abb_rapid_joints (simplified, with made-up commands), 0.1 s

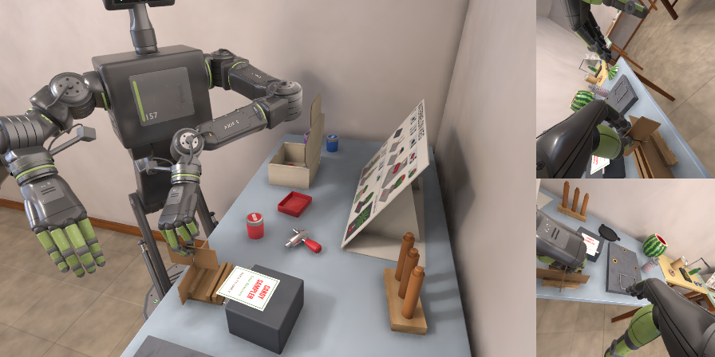R joints 41 56 -20 118 59 -90 26, 473 -297 181, -1 0 -100, 98 18 -1, 96, tips 15 -12 123, 21 106 124, 4 106 125, -13 107 122, -28 104 102. L joints 84 7 -95 93 43 -61 43, 501 -124 99, 28 10 -95, -61 79 -9, 0, tips 15 -40 124, 23 -52 125, 7 -51 124, -10 -43 56, -22 -42 51. Torso joints 450. Base. Camera 1040 -245 571, -73 45 -51, 55 84 -5
T_ROB_R: MoveAbsJ [40.8,56.4,-20.3,117.7,59.2,-90.2,25.8], v10, fine, tool0;
T_ROB_R: g_MoveTo 96.0;
T_ROB_R: Set_thumb [15.0,-12.1,123.1];
T_ROB_R: Set_index [21.1,105.7,124.2];
T_ROB_R: Set_middle [4.0,106.3,125.3];
T_ROB_R: Set_ring [-12.5,106.7,121.6];
T_ROB_R: Set_little [-28.2,104.4,102.2];
T_ROB_L: MoveAbsJ [83.7,7.2,-95.2,93.4,42.5,-60.6,42.9], v10, fine, tool0;
T_ROB_L: g_MoveTo 0.0;
T_ROB_L: Set_thumb [15.5,-39.5,123.5];
T_ROB_L: Set_index [23.3,-51.6,125.3];
T_ROB_L: Set_middle [6.9,-51.2,124.2];
T_ROB_L: Set_ring [-10.1,-43.1,56.0];
T_ROB_L: Set_little [-21.9,-41.6,50.8];
Set_torso [450.1];
Set_base [0.0,0.0,0.0];

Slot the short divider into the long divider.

T_ROB_R: MoveAbsJ [40.8,56.4,-20.4,117.6,59.2,-90.2,25.8], v10, fine, tool0;
T_ROB_R: Set_thumb [14.9,-12.0,123.1];
T_ROB_R: Set_ring [-12.6,106.7,121.6];
T_ROB_L: MoveAbsJ [82.7,7.0,-95.8,92.8,41.4,-60.0,43.1], v60, fine, tool0;
T_ROB_L: Set_thumb [17.5,-67.5,110.5];
T_ROB_L: Set_index [20.1,-38.3,119.2];
T_ROB_L: Set_middle [4.4,-36.5,114.7];
T_ROB_L: Set_ring [-10.6,-42.6,55.6];
T_ROB_L: Set_little [-21.6,-41.6,50.7];
Set_base [0.1,-0.1,0.0];
